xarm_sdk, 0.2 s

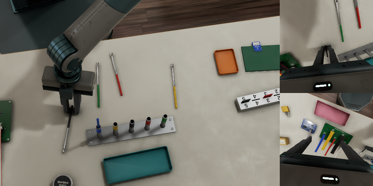R 603 -399 175, 0 0 -100, 0 100 0, 128. L 676 -34 14, 15 -8 -98, 45 89 0, 19. Camera 1145 -68 1258, -34 17 -93, 34 94 5
right.set_servo_cartesian([602.8, -398.8, 174.6, 179.9, -0.1, -180.0])
right.set_gripper_position(850)
left.set_servo_cartesian([675.5, -34.4, 13.9, -179.9, 9.9, 153.1])
left.set_gripper_position(129)

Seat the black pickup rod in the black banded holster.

right.set_servo_cartesian([603.0, -398.7, 174.5, 180.0, 0.0, -180.0])
left.set_servo_cartesian([675.1, -35.2, 12.9, -179.9, 9.9, 153.1])
left.set_gripper_position(3)
